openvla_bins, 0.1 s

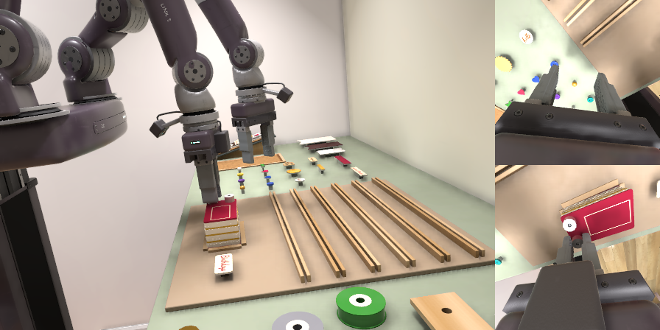R -67 54 719, 13 96 23, -14 25 -96, 17. L 26 -24 888, 12 96 24, -72 25 -64, 57. Base. Camera 292, -12 -96 -23

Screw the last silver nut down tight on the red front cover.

128 128 128 133 169 138 1 128 128 128 128 128 128 155 128 128 128
